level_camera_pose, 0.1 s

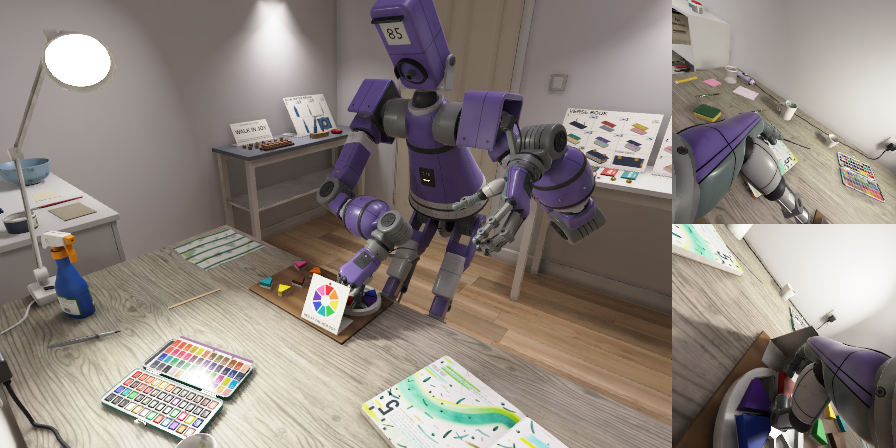R 23 565 798, -32 94 9, -66 -15 -74, 16, tips 17 25 107, 17 66 108, 6 45 63, -10 43 56. L 244 285 651, -78 62 6, -7 -18 98, 96, tips 15 12 123, 21 -106 124, 4 -106 125, -13 -107 122. Base. Camera 1342, 0 40 92, 100 1 0
R506641449468594509434485426016t500500500i500500500m500500500r500500500 L561571413422562506493482598096t500500500i500500500m500500500r500500500 B500500500

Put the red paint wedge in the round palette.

R506641450468594509434485426000t500505497i501492497m500499501
